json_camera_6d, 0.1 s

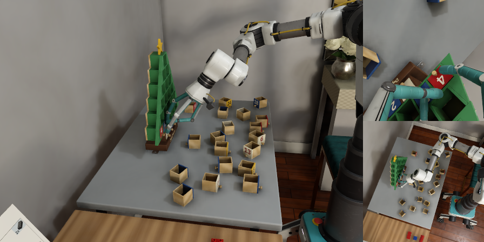R -34 28 1132, -55 76 35, -83 -46 -31, 58, tips 0 30 179, 33 19 199, -33 20 200. Camera 653, -5 -88 -47
{"arm": {"position": [-0.034, 0.028, 1.132], "rotation": [0.079, 0.463, -0.883, -0.832, -0.457, -0.314], "gripper": 0.058, "thumb": [0.000, 0.030, 0.179], "index": [0.033, 0.019, 0.199], "middle": [-0.033, 0.020, 0.200]}}

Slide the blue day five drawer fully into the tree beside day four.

{"arm": {"position": [-0.002, 0.025, 1.123], "rotation": [0.080, 0.463, -0.883, -0.833, -0.456, -0.314], "gripper": 0.062, "thumb": [0.000, 0.029, 0.180], "index": [0.033, 0.019, 0.199], "middle": [-0.037, 0.026, 0.200]}}
